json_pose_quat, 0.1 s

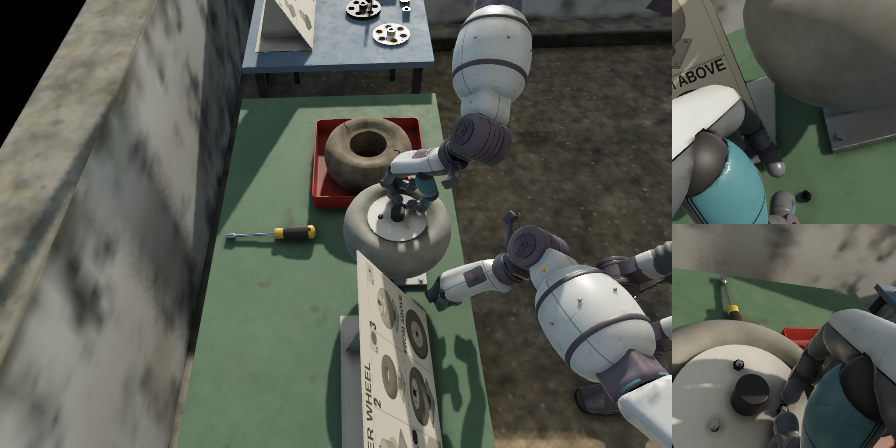R 745 -26 169, 7 11 -99, 81 -59 -1, 2, tips 24 42 133, 27 73 135, 9 55 84. L 640 137 34, 4 -13 -99, -96 -27 0, 6, tips 24 -39 133, 26 -77 136, 8 -54 93. Base. Camera 836 691 1043, 6 -60 -80, -100 -3 -4
{"right": {"position": [0.745, -0.026, 0.169], "rotation": [0.032, -0.889, -0.454, -0.057], "gripper": 0.002, "thumb": [0.024, 0.042, 0.133], "index": [0.027, 0.073, 0.135], "middle": [0.009, 0.055, 0.084]}, "left": {"position": [0.640, 0.137, 0.034], "rotation": [0.042, 0.796, -0.602, 0.055], "gripper": 0.006, "thumb": [0.024, -0.039, 0.133], "index": [0.026, -0.077, 0.136], "middle": [0.008, -0.054, 0.093]}, "base": [0.000, 0.000, 0.000]}

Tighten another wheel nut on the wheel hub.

{"right": {"position": [0.748, -0.026, 0.170], "rotation": [0.050, -0.766, -0.638, -0.054], "gripper": 0.003, "thumb": [0.024, 0.041, 0.133], "index": [0.027, 0.074, 0.135]}, "left": {"position": [0.641, 0.137, 0.034], "middle": [0.008, -0.054, 0.094]}}
